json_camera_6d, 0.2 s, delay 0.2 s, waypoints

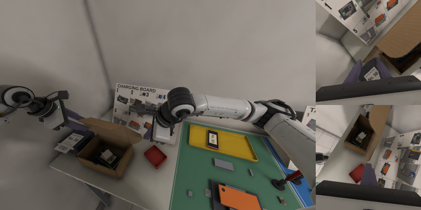R -47 136 456, -40 55 73, 7 -77 63, 0. L -371 94 524, 14 46 88, 59 67 -45, 52. Base. Head -18 35. Camera 1381, 0 -82 -57
{"right": {"position": [-0.047, 0.136, 0.456], "rotation": [-0.913, -0.308, -0.270, 0.074, -0.773, 0.630], "gripper": 0.000}, "left": {"position": [-0.371, 0.094, 0.524], "rotation": [0.796, -0.579, 0.179, 0.590, 0.673, -0.447], "gripper": 0.052}, "base": [0.000, 0.000, 0.000], "head": [-0.312, 0.610]}

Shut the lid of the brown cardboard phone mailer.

{"right": {"position": [-0.063, 0.144, 0.445], "rotation": [-0.913, -0.309, -0.267, 0.077, -0.772, 0.631], "gripper": 0.000}, "left": {"position": [-0.364, 0.109, 0.508], "rotation": [0.700, -0.686, 0.200, 0.698, 0.596, -0.398], "gripper": 0.052}, "base": [0.000, 0.000, 0.000], "head": [-0.294, 0.610]}
